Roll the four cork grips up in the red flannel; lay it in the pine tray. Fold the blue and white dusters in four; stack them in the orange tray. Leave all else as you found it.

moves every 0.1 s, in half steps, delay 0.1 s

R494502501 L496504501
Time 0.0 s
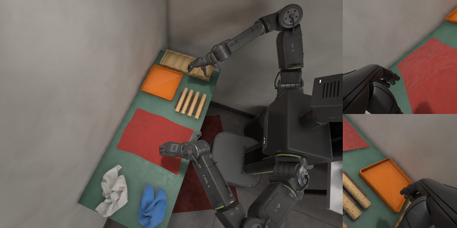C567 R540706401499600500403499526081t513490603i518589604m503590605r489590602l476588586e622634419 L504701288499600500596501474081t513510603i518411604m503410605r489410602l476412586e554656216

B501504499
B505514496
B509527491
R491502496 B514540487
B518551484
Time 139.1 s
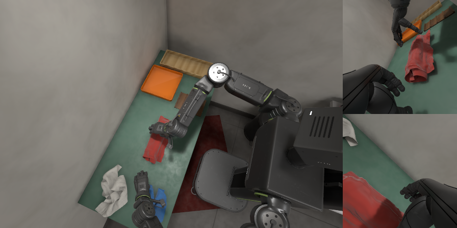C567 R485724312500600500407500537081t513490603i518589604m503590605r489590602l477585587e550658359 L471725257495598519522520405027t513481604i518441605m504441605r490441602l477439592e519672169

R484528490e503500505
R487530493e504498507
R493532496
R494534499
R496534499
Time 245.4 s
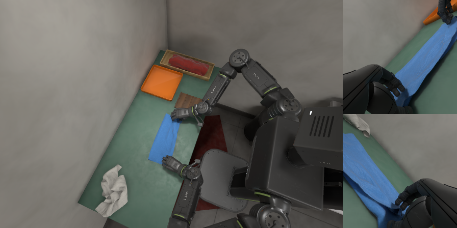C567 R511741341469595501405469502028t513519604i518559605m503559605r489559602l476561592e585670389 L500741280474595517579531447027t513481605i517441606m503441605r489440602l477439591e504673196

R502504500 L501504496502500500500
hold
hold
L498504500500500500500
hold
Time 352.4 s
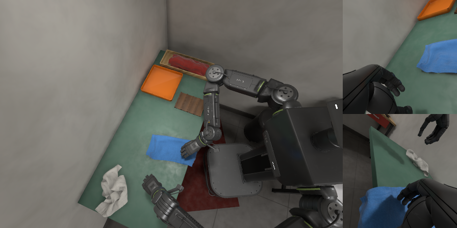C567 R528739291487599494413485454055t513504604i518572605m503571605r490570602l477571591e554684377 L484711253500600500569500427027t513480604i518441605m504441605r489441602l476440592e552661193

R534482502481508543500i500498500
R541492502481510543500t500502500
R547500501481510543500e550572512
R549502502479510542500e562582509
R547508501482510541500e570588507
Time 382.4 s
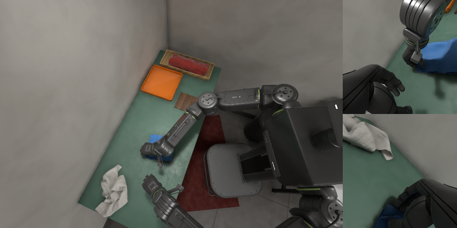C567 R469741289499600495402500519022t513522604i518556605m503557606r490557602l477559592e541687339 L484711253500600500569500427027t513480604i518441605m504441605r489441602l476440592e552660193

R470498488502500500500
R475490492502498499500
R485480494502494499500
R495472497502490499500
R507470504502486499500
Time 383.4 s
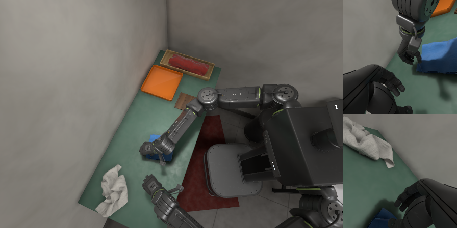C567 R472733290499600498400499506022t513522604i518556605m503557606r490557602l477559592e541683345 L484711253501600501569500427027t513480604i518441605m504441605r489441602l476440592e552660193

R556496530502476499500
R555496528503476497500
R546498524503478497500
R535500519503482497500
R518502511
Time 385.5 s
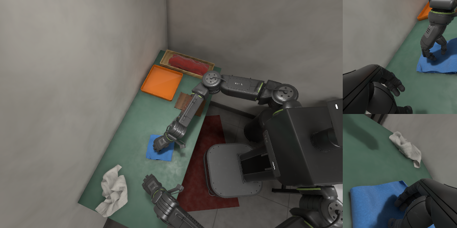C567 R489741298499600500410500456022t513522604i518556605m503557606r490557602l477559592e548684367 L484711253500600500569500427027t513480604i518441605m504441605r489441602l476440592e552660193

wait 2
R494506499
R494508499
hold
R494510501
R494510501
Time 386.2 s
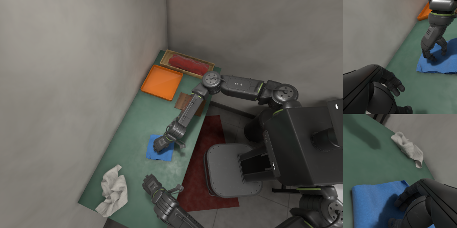C567 R489742298500600500411500455022t513522604i518556605m503557606r490557602l477559592e548684367 L484711253500600500569500427027t513480604i518441605m504441605r489441602l476440592e552660193

R494510501
R494508499
hold
R494506499
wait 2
R498506500
R505508497500502500500
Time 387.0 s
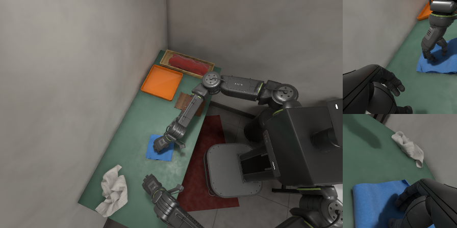C567 R489743298500600500411500455022t513522604i518556605m503557605r490557602l477559592e548685367 L484711253500600500569500427027t513480604i518441605m504441605r489441602l476440592e552660193

R514510495500504500500
R523510491500506500500
R529510491500506498500m500499499
R533508490499506498500
R535508490500506498500t500499501
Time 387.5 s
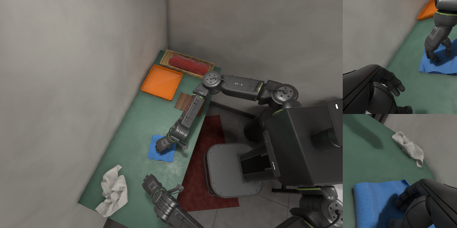C567 R493743297499600500410499457021t513523604i518556605m503557605r490557602l477559592e549686368 L484711253500600500569500427027t513480604i518441605m504441605r489441602l476440592e552660193

R535508490500508498500
R536510488500508498500m500500501
R536510488500508498500
R536508488500506498500t501498500
R536508488500506498500t501497500
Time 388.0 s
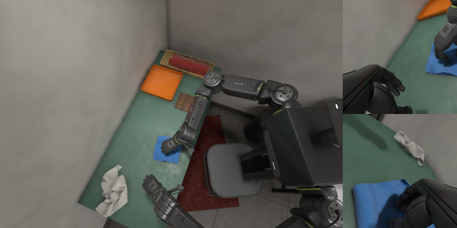C567 R501743295500600500407500462020t512523605i518557605m503557605r490557602l477559592e551688370 L484711253500600500569500427027t513480604i518441605m504441605r489441602l476440592e552660193

R533510490500506498500
R533508490i500501500
R533508490500506498500t501498500m500501500
R533508490
R533508490500506498500
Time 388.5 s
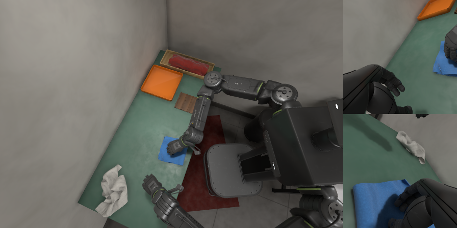C567 R508743293500600500406500466022t512522604i518557605m503556605r490557602l477559592e552689371 L484711253500600500569500427027t513480604i518441605m504441605r489441602l476440592e552660193

R533508490
R533508490500504500500t501498501i500499500
R533508490500504500500
R531508491
R524508494500504498500
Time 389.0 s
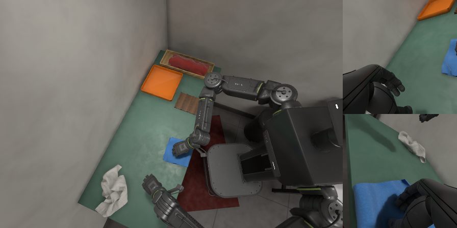C567 R516743291499600500405499469022t513522604i518557605m503557605r490557602l477559592e553691371 L484711253500600500569500427027t513480604i518441605m504441605r489441602l476440592e552660193

R518508494
Rm501500500
hold
Rt501497500
Ri500499500
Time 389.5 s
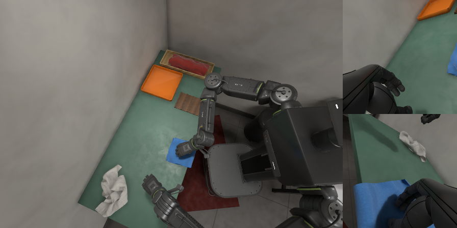C567 R520743290500600500404500471022t513522605i518557605m504557605r490557602l477559592e553692371 L484711253500600500569500427027t513480604i518441605m504441605r489441602l476440592e552660193

hold
Rm499500501
R500508498
R507510496t500499501
R514510493
R518508492m500501500
R518508492500500498500
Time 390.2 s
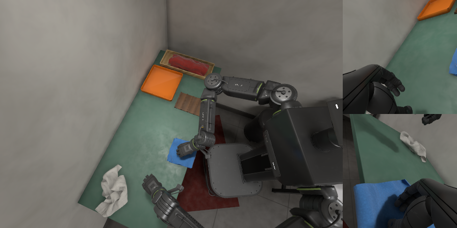C567 R521743290500600500404499471022t513522605i518556605m503556606r490557602l477559592e553693371 L484711253500600500569500427027t513480604i518441605m504441605r489441602l476440592e552660193

R516510492m500501500
Ri501500500
hold
Rt501498500
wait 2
R500498500499496506500t501493499i500505500m500506500r500505500l500505500
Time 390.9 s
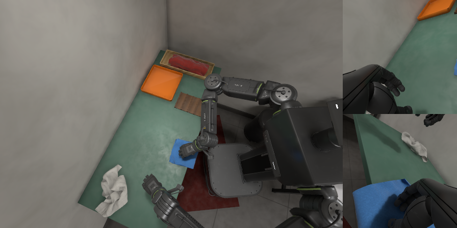C567 R524743289500600500404500471022t512522605i518557605m503557605r490557602l477559592e554694370 L484711253500600500569500427027t513480604i518441605m504441605r489441602l476440592e552660193

R506490499495492513500t501485499i499512500m500513500r500511500l500510500
R510476500490486524500t501479499i499519500m500519500r500514500l500512500
R516468502487482534500t500488500i499512500m500511500
R520468503487482538500t499497501i500504500m500503500l500504499
R524474502486484540500t499502501l500502499
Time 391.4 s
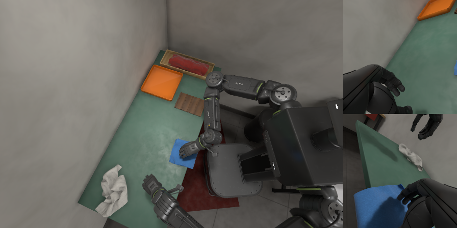C567 R526738289486599494408485465058t513504604i517574606m503574605r490571602l477572592e556693374 L484711253500600501569500427027t513480604i518441605m504441605r489441602l476440592e552660193

R529482501487492538500t500503500
R533492502485498537500i500499500m500499500
R535498500485502535500t500501500
R537500501485504535500
R537500499485504535500e557556510
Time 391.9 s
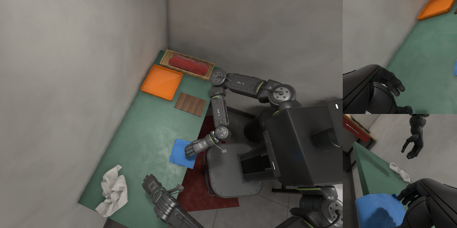C567 R532734289461590483417457464053t513507604i518572606m503572605r490572602l477574591e564698380 L484711253501600501569500427027t513480604i518441605m504441605r489441602l476440592e552660193

R537502499485504535500e569564511
R537508501486506534500e579568507
R534512502487506534500e582566504
R531518501487506534500e582564500
R529524499489506534500e583562496
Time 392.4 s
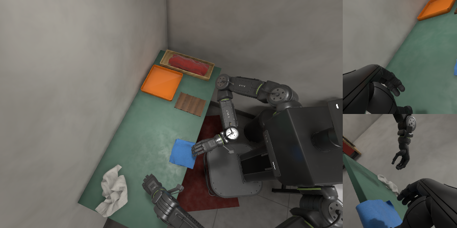C567 R539734290440576476429435472053t513507605i518572606m503572605r490572602l477574591e575709382 L484711253500600501569500427027t513480604i518441605m504441605r489441602l476440592e552660193

R527528498490508533500e584558492
R527530498490508533500e583552490
R527530498490508533500e581548487
R527530498490506533500e578542486
R522530495490508533500e575540481
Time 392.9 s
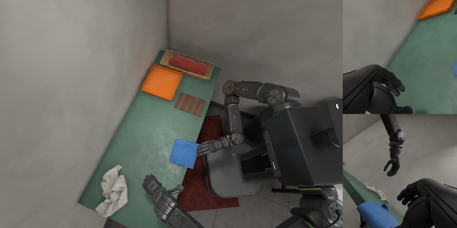C567 R544738290423558475445419482053t513507605i518572606m503572605r490572602l477574591e589719380 L484711253500600501569500427027t513480604i518441605m504441605r489441602l476440592e552660193

R517530496490508531500e570538476
R510532494492510531500e565536471
R503534495492510531500e560536467
R499534494492512531500e555534462
R497534495492512531500e549532459
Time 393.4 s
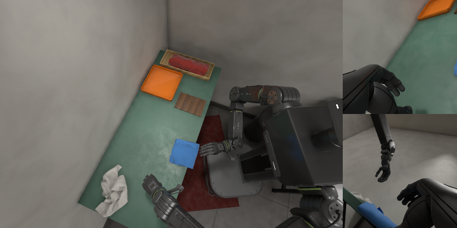C567 R547742289410537477464407491053t513507605i518572606m503572605r490572602l477574591e600727374 L484711253500600500569500427027t513480604i518441605m504441605r489441602l476440592e552660193

R497530495493510527500e544526463
R497524495497508522500e536518472
Re528510486
hold
R498508500
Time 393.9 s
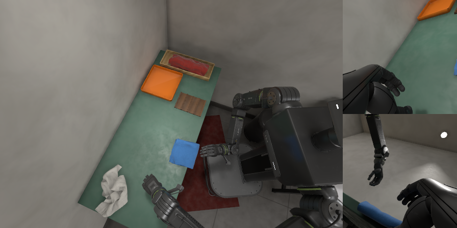C567 R547746289404521482479402496053t513507605i518572606m503572605r490572602l477574591e605733366 L484711253500600501569500427027t513480604i518441605m504441605r489441602l476440592e552660193

hold
hold
R498504500
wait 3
R500504498
hold
hold
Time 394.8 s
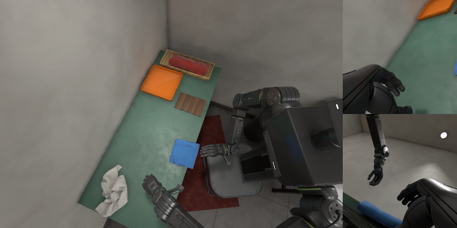C567 R547746289404522482479402496053t513507605i518572606m503572605r490572602l477574591e606733365 L484711253500600500569500427027t513480604i518441605m504441605r489441602l476440592e552660193

R492504498
R484504498500500502500e520502501
R472506497e524504494
R466506496499502504500e530508489
R460508494e531508485
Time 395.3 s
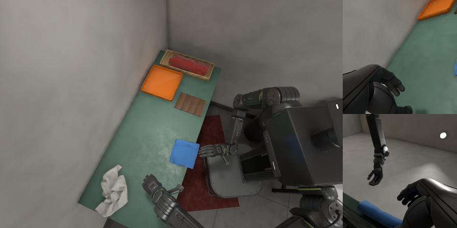C567 R544746288404521482480402496053t513507605i518572606m503572605r490572602l477574591e606733364 L484711253500600500569500427027t513480604i518441605m504441605r489441602l476440592e552660193

R460506494499504504500e529510482
R458508494e530508481
R460506496499504504500e530508481
R464506495e527506484
R472506497e525504492
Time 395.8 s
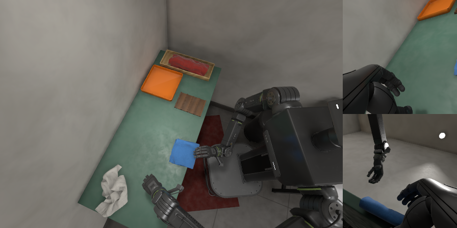C567 R536746287403518484482402498053t513507605i518572606m503572605r490572602l477574591e609736358 L484711253500600500569500427027t513480604i518441605m504441605r489441602l476440592e552660193

Re523502499
hold
R496506499
hold
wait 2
Rt500502500i500498500m500497500r500497500l500496500
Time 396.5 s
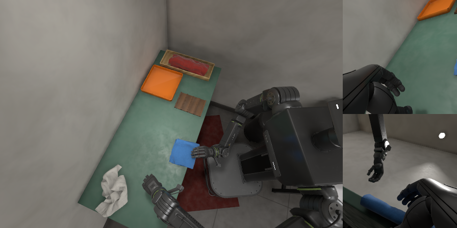C567 R534747287403517485483402498053t513507605i518572606m503572605r490572602l477574591e610737356 L484711253500600501569500427027t513480604i518441605m504441605r489441602l476440592e552660193

Rt500504500i500496500m500495500r500495500l500494500
R500504500t500504500i500496500m500495500r500495500l500494500
Rt500504500i500496500m500495500r500495500l500494500
Rt500504500i500495500m500495500r500495500l500494500
Rt500504500i500495500m500495500r500495500l500494500
Rt500504500i500495500m500495500r500495500l500495500
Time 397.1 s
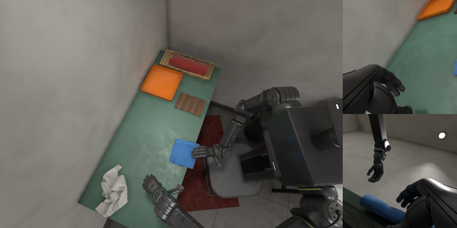C567 R534746287403517485483402498041t513512605i517566606m503565605r490565602l477564591e610737356 L484711253500600501569500427027t513480604i518441605m504441605r489441602l476440592e552660193

Rt500504500i500494500m500495500r500495500l500495500
Rt500505500i500494500m500495500r500496500l500495500
Rt500505500i500494500m500494500r500496500l500495500
Rt500505500i500494500m500494500r500496500l500495500
Rt500505500i500494500m500494500r500496500l500496500
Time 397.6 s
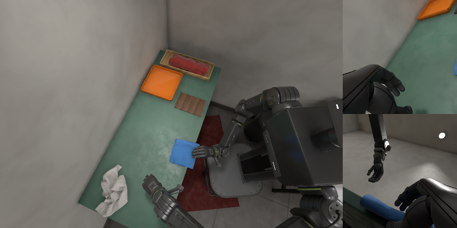C567 R534746287403517485483402498026t513519605i517557606m503557606r490557602l477556591e610737356 L484711253500600501569500427027t513480604i518441605m504441605r489441602l476440592e552660193

Rt500505500i500494500m500494500r500496500l500496500
Rt500505500i500493500m500494500r500496500l500496500
Rt500506500i500493500m500494500r500496500l500496500
Rt499506499i500493499m500493499r500496500l500496500
Rt499507500i500492499m500492499r500496500l500496500
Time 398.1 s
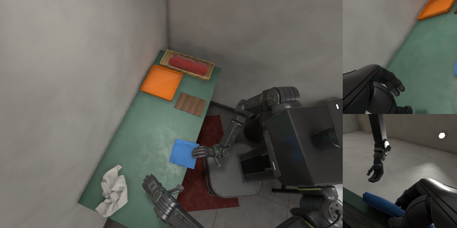C567 R534746287403517485483402498012t513524605i518548606m503549606r490551602l477549591e610737356 L484711253500600501569500427027t513480604i518441605m504441605r489441602l476440592e552660193

Rt500506500i500493499m500492499r500496500l500496500
Rt500506500i500494498m500497498r500495500l500495500
R496508499t500505499i500496499m501494498r500494500l500494500
R494508499500500500500t501515495i499492497m501491496r500491500
Rt502523491i498488495m501489495
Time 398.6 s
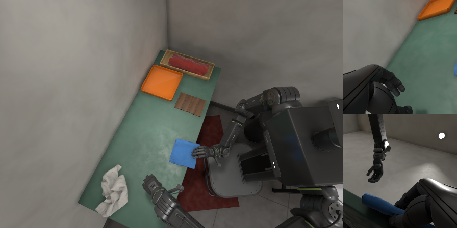C567 R534746287403517485483401498006t512526606i518544606m503547607r490546603l476543592e610737356 L484711253500600501569500427027t513480604i518441605m504441605r489441602l476440592e552660193

R496510499t503526489i498485493m501489494r501494497
Rm501489495r501492496
R498510500r501493497
R500510500r502494497 L488502499
R502508500r502493497
R502508500
